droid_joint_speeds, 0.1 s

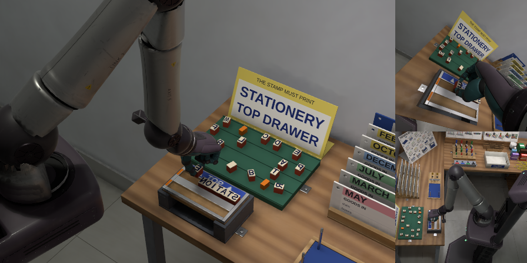R joints 17 48 9 132 -13 -35 -11, 429 -4 92, 0 0 -100, 98 17 0, 7, tips 15 33 124, 16 64 125, 7 45 63, -10 43 56, -22 42 51. Torso joints 817. Base. Camera -167 -778 1087, 46 59 -67, 77 -63 -3

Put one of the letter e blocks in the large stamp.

[0.00, 0.02, 0.00, -0.01, -0.01, -0.01, 0.00, 1.00, 0.000, 0.000, 0.000, 0.000, 0.000, 0.000, 0.000, 0.000, 0.000, 0.000, 0.000, 0.000, 0.000, 0.000, 0.000, 0.000, 0.000, 0.000, 0.00]
